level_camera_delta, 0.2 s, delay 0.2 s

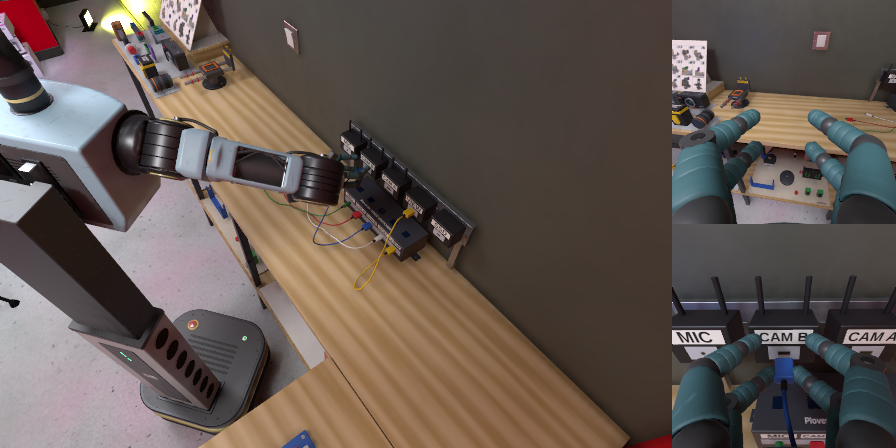R 66 817 854, 80 20 56, 58 0 -82, 41, tips 19 -29 131, 19 28 131, -19 15 130, -19 -15 130. L -798 684 1012, 72 21 67, 68 0 -73, 44, tips 19 30 131, 19 -30 131, -19 -30 131, -19 30 131. Base. Camera 1852, 0 79 62, 100 0 0

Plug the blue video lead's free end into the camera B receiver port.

R508500505500500500501t500500500i500501500m500452454r500549454 L500500500t500500500i500500500m500500500r500500500 B500500500
